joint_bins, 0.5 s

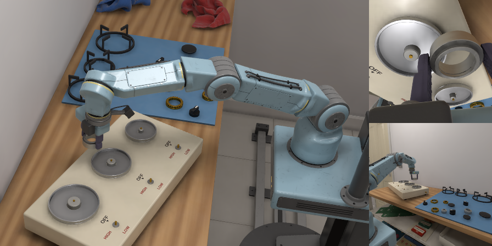R joints -26 61 -9 36 -23 99 -60, 706 277 141, 2 0 -100, 77 -64 1, 53. Torso joints 508. Base. Camera 424 1472 1252, 3 -77 -64, -99 -12 9

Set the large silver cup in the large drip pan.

128 127 128 129 128 127 128 172 128 128 215 128
